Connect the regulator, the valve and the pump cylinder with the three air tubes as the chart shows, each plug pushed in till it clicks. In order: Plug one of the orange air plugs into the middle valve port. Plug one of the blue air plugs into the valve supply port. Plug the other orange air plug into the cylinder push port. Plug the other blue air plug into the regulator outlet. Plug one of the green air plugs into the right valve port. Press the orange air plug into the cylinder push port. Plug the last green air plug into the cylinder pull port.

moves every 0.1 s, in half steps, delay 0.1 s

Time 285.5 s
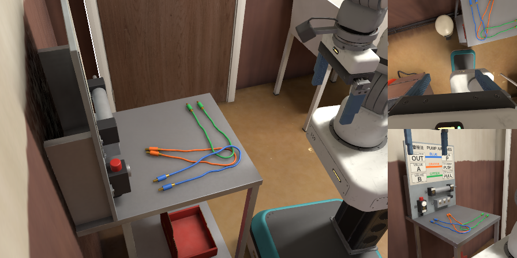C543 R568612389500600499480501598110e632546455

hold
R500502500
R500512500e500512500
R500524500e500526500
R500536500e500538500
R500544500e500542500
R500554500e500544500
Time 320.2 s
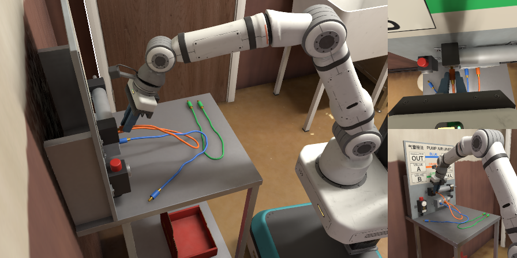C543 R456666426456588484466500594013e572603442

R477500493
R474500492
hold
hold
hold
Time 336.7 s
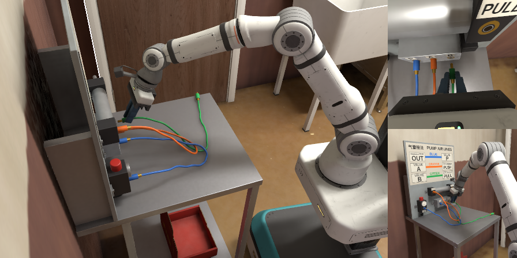C543 R448691462455588484467500594014e561611457

R488496496
R488498496
R486500496
R485500494
R485500494
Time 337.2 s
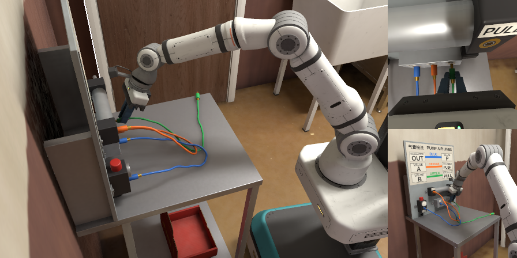C543 R445691460455588484467500594014e558613456

R484500495
R483500493
R479500492
R476500491
R476500491
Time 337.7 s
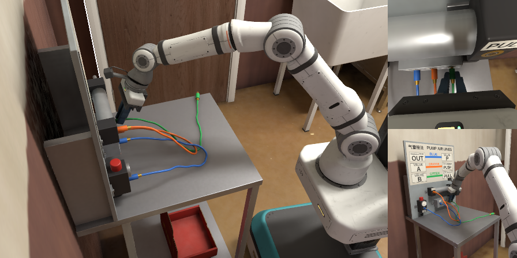C543 R442691459456588484467500594013e556616456

R479500492
hold
hold
R489502497
R496502499
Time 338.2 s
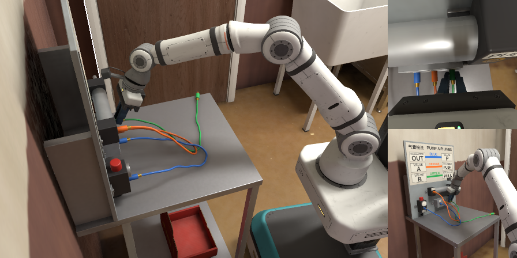C543 R442691459457589484467500594013e555616456

R500502500
R501502502
hold
hold
R501500502500500500517
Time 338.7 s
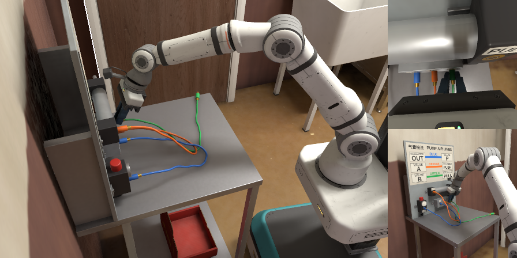C543 R442691459455588484467500594013e556615456

hold
hold
hold
R506490500
R515472501
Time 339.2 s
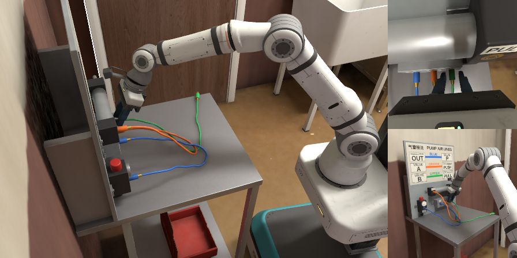C543 R442691459455588484467500594030e556615456

R526450496
R534430480
R537424458
R536428437
R532434426
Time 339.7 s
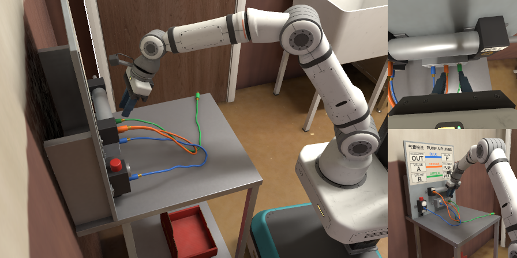C543 R450676454455588484467500594030e565608454

R532436420
R530438420
R529440423
R524446433
R521458449
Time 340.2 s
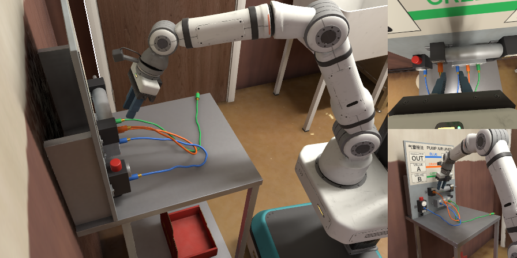C543 R458659433455588484466500594030e575601446

R513476468
R506490485
R501498497500500500500
hold
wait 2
R495512497500500500497
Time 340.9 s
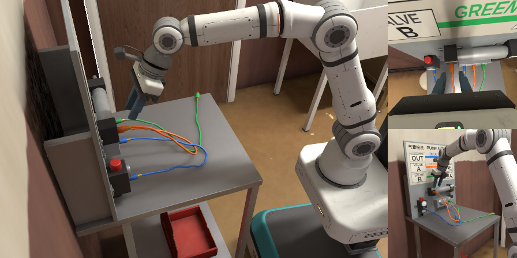C543 R460655427455588484467500594030e578600443

R487528494
R480542492
R480546490
R483540493
R488528496
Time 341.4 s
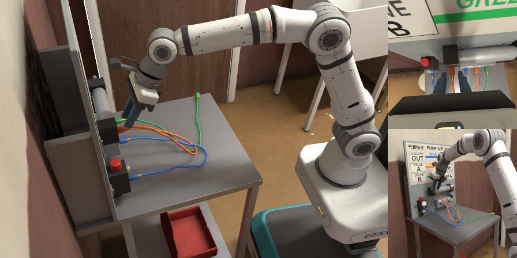C543 R457663426455588484467500594027e574602442

R493512498
R497502499
hold
R503500501500500500473
hold
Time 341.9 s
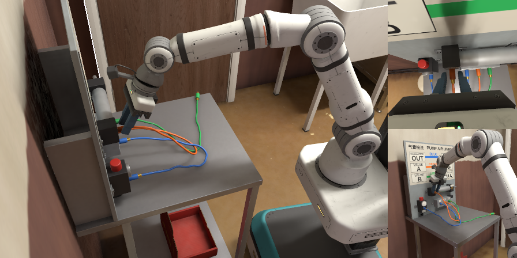C543 R455666425455588484467500594027e572603442

R500498500
hold
hold
hold
hold
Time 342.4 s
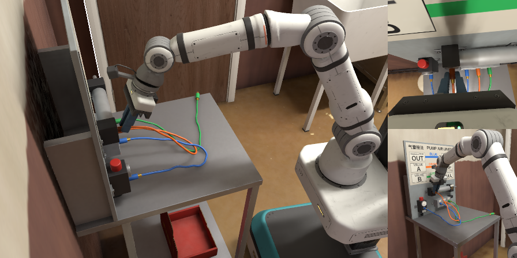C543 R455666425455588484467500594013e572603442

hold
R495500497
R491500497
R487500494
R483500493
R479500492
R476500491
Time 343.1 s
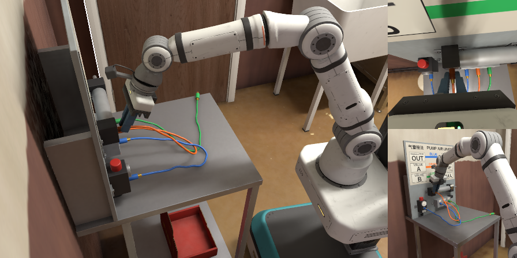C543 R455666425457589485467500594013e571604442

R476502491
hold
hold
R488502496
R497502497
R500502500
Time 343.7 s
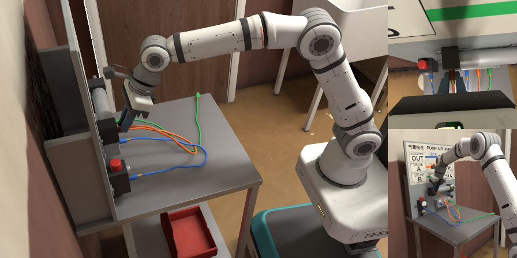C543 R454666425457589485466500594013e570604442

R502502499
hold
hold
R502500499500500500517
hold
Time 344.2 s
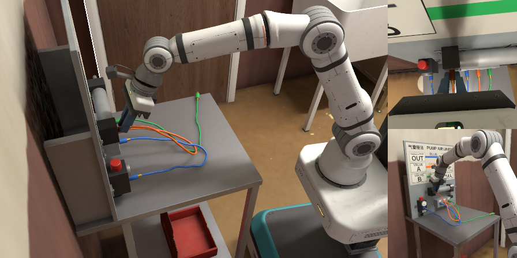C543 R454666425455588484467500594013e572603442

hold
hold
hold
hold
R506490504
R516474509500502500500
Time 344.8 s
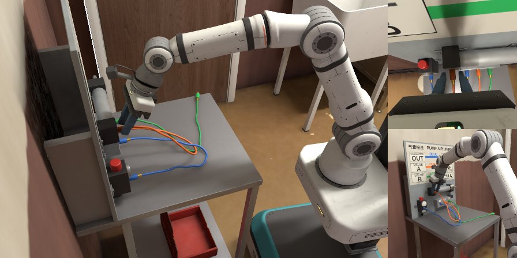C543 R454666425455588484467500594030e572603442

R532466527500512500500
R547472554500528500500
R554492575500542500500
R553516584500552500500
R547532585502558499500
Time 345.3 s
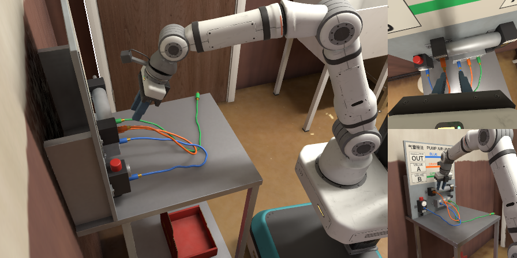C543 R465661438452588494489500599030e585596445

R544536580502560499500
R542534577501560502500
R542532575501560502500
R540530571502560499500
R540530569502560499500
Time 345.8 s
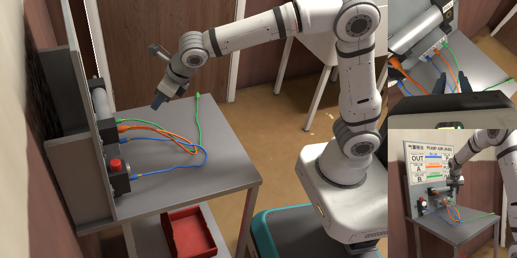C543 R475670456455587517537501593030e590594446

R540532569502560499500
R542532570500560500500
R542530570500560500500
R545532571502560499500
R547532573502560499500
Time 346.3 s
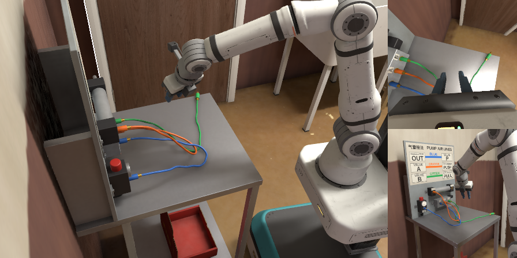C543 R486678475471588538580500560030e589595448

R550536574503558501500
R553538577501556502500
R554538581500554500500
R547534573502544499500
R538528557502530499500
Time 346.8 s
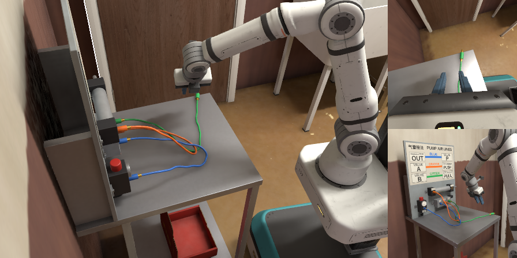C543 R500688495494588548599500512030e585597453

R524516534500518500500
R511508515
hold
hold
hold
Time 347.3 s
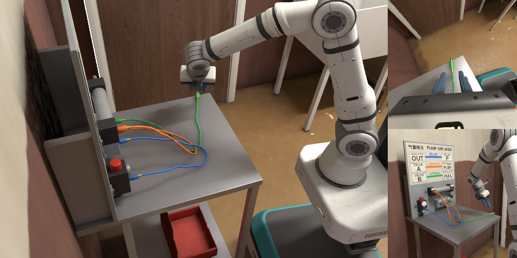C543 R505692503502588548600500496030e583598456

hold
R499518509500500500497
R498540520500498500500
R497562530
R499566536500498500500
R500556532
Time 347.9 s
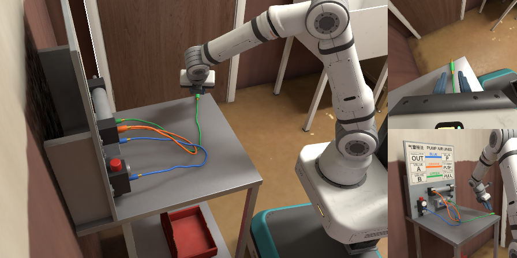C543 R505700507502587548600500497027e579600458

R501540521
R501520510
hold
hold
R499498498500500500473
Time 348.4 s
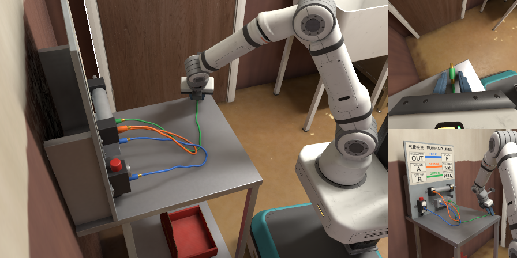C543 R505709512501588548600500497027e574603462

hold
hold
hold
hold
hold
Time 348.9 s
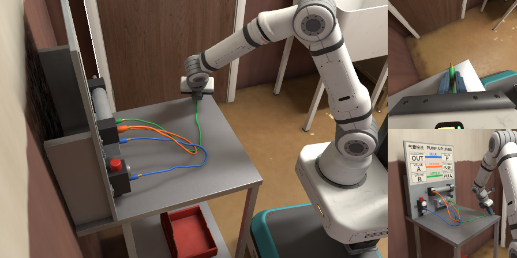C543 R505709512501588548600500497014e574603461

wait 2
R497478499500496500500
R490456495500488500500
R473440484500472500500
R455438473500456500500
R442444466500446500500
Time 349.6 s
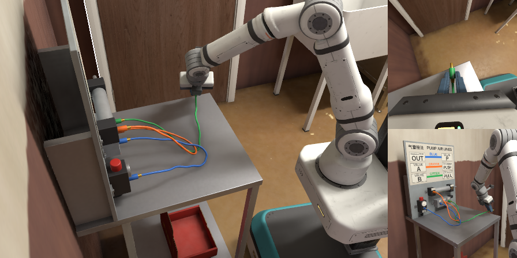C543 R502701510496588548600500507014e578601460

R437454464498442501500
R439464461497442499500
R441466463500442500500
R446468465500442500500
R448468465498442501500
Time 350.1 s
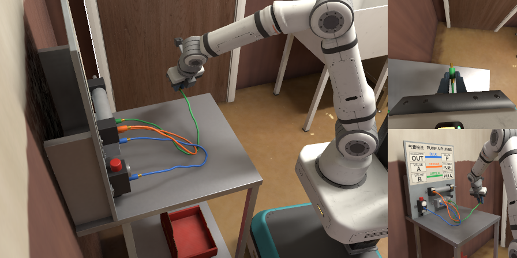C543 R486689501473588540583500556014e582598457

R450470464497442499500
R450468464500442500500
R450470464500440500500
R450470464498440501500
R449468462497442499500
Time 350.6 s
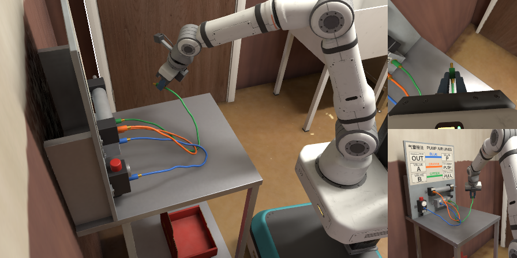C543 R473681491457588521543500590014e582598457

R449468460499442498500
R446466459500440500500
R444464458500440500500
R439464455500446500500
R437468456500452500500
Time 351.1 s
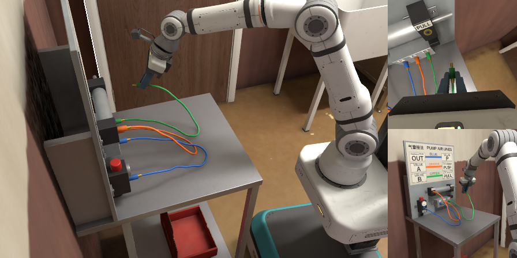C543 R459672480453588496491500600014e574603460

R444478466498468501500
R459488478498484501500
R477496489
hold
hold
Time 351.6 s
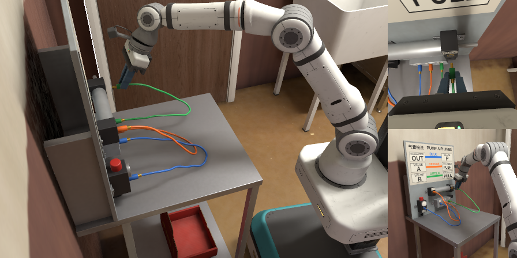C543 R446667473455588484467500594014e562611461

hold
hold
hold
hold
hold
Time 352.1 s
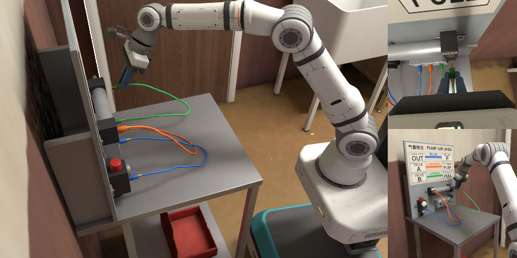C543 R446667473455588484467500594014e562611461

hold
R491496497
R480494492
R480496490
R485498492
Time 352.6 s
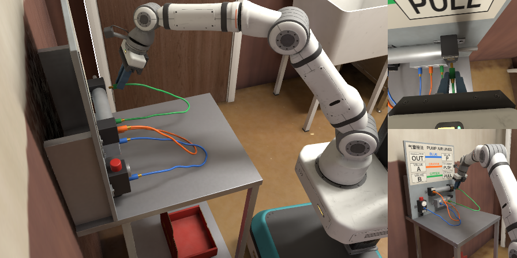C543 R443666472455588484467500594014e560613461

R486498496
R486500496
R485500494
R485500494
R481500494501500502500
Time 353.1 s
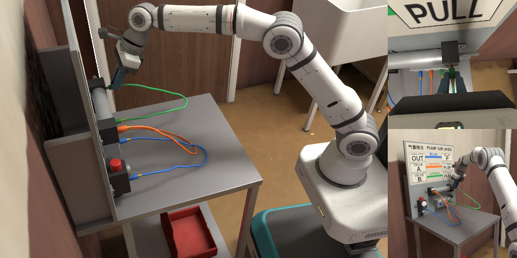C543 R440666470456588484467500594014e556616461

R481500494
R479500492
R473500490
hold
R483500493
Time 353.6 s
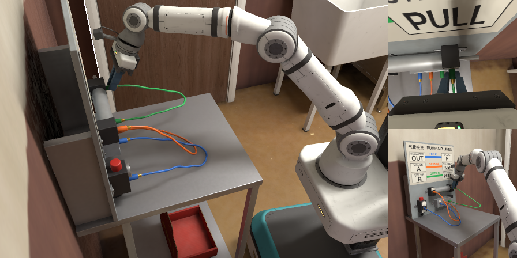C543 R438666470457589485466500594014e553619461

hold
hold
R490500495
R497500499
R500498500
R502498499
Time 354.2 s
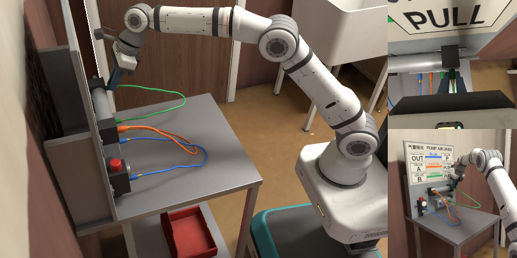C543 R438666470456588484467500594014e555617460

hold
R503498501
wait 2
R502498499500500500516
hold
R500498500
hold
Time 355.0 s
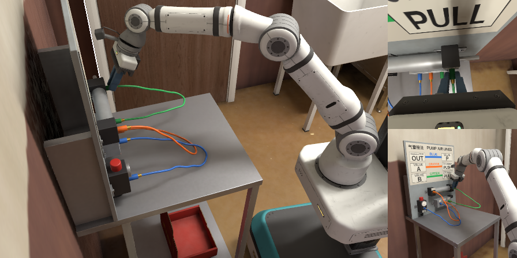C543 R438666470455588484467500594015e555617460

hold
hold
R507490502
R515474506
R531454511
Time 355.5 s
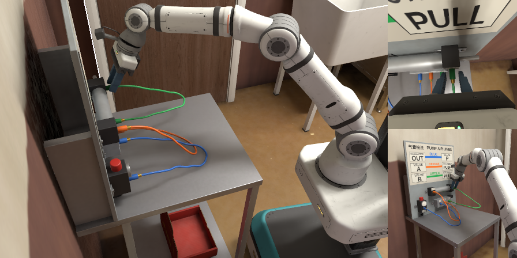C543 R439666470455588484467500594030e555617460

R548438518
R566434522
R577438527
R582446530
R582450530
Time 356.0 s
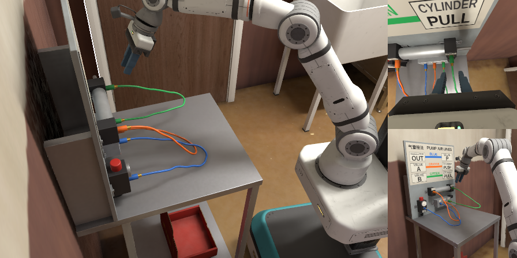C543 R452651475455588484467500594030e568607461

R574456526
R557466519
R534480512
R513492506
hold
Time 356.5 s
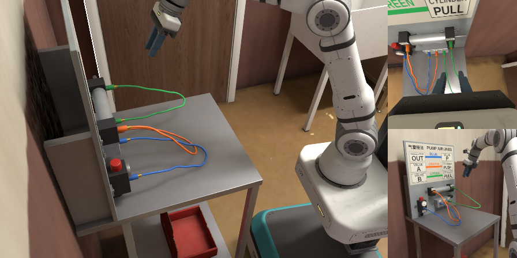C543 R469641480455588484467500594030e582599460

R500500500
hold
hold
hold
hold
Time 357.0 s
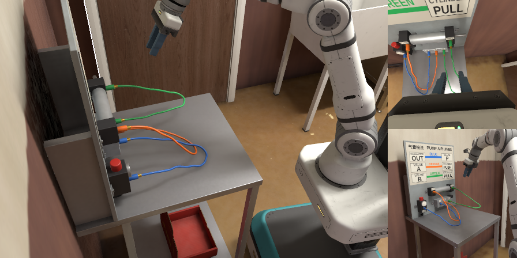C543 R469641481455588484467500594030e582599460

hold
hold
hold
hold
hold
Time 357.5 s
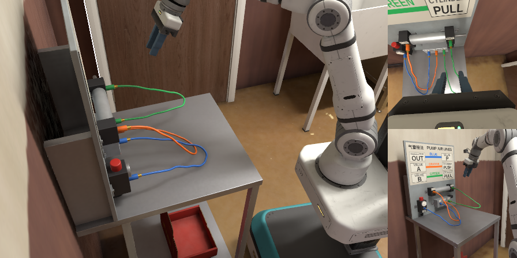C543 R469641481455588484467500594030e582599460

done
